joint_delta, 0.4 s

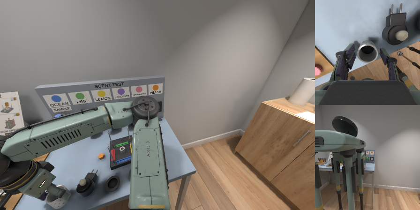R joints 20 108 -77 125 108 -94 136, 502 258 48, 9 -5 -99, -48 -88 0, 68. Torso joints 544. Base. Camera 242 -28 498, 82 -27 -51, -31 -95 0

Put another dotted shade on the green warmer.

R498497488506490507513500 B500500500
